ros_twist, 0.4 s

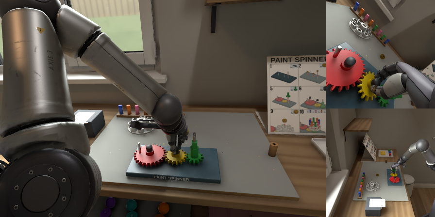R 312 -406 72, 0 0 -100, 80 -60 0, 15, tips 12 23 104, 20 51 105, 5 51 106, -8 34 55. Base. Camera -146 -245 435, 87 -25 -43, -30 -95 -6

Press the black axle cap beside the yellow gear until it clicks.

twist: {linear: {x: 0.001, y: 0.000, z: 0.013}, angular: {x: 0.00, y: 0.00, z: 0.00}}
gripper: {position: 0.000}
thumb: {thumb_x: 0.000, thumb_y: 0.000, thumb_z: 0.000}
index: {index_x: 0.000, index_y: 0.000, index_z: 0.000}
middle: {middle_x: 0.000, middle_y: 0.000, middle_z: 0.000}
ring: {ring_x: 0.000, ring_y: 0.000, ring_z: -0.003}
cmd_vel: {linear: {x: 0.000, y: 0.000}, angular: {z: 0.000}}
